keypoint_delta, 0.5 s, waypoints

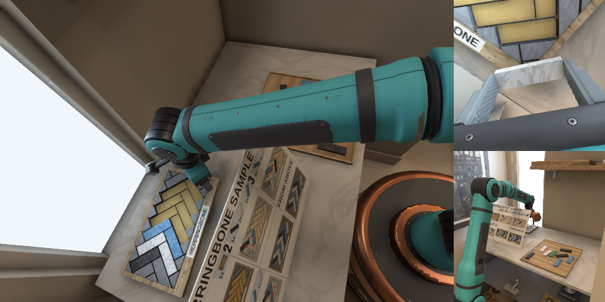R -157 567 229, 0 100 0, -57 0 82, 80. Base. Camera 649, -13 88 47, 99 14 0

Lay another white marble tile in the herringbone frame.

R438511384487500502512501495 B500500500
